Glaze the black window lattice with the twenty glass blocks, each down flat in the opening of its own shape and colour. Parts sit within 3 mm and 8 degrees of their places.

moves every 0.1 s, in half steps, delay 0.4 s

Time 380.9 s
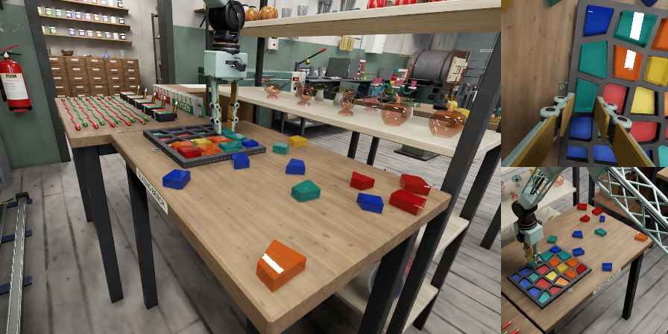C522 R480551479500600500421500439046e428376424

R509466498500504500500
R521470497500516500515
R547478496500536500500
R574488493500554500500
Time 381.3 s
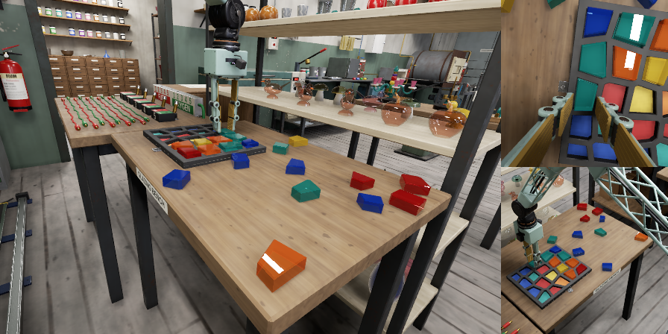C522 R480547479500600500421500439046e427374423

R598496489500570500500
R611500488500580500500
R617502488500584500500
R619502489501584498500
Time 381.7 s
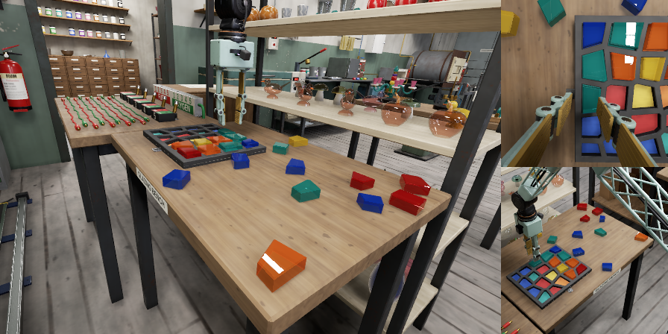C522 R490542478500600500408500461060e430374419

R618502486501584496500
R613504487501582496500
R605506489501576496500
R591506491502566494500
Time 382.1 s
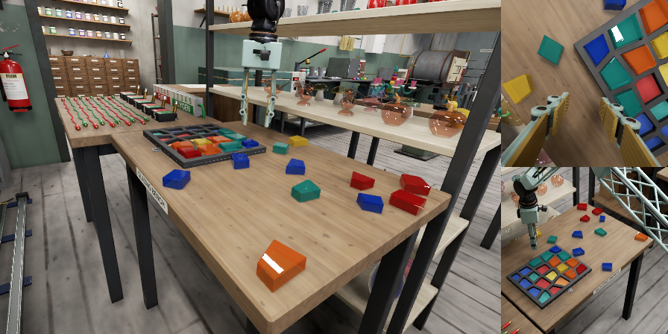C522 R517542474498600499404498529061e443386416

R570508494502550494500
R547510494500532494500
R525510499499518496500
R510506503
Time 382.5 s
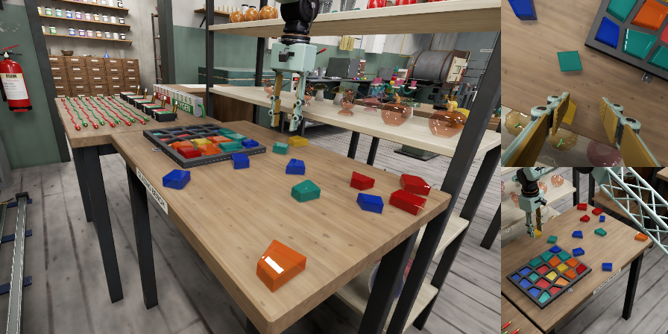C522 R536543472498600500429499571061e455400412

hold
R500500500
R500502500501500498500
hold
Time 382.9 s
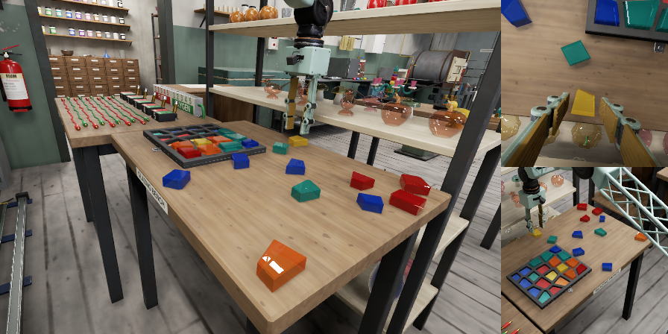C522 R543544471499600499442500582061e458406412

R498506499
R498520501500498500500
R498532501
R499534502500498500500
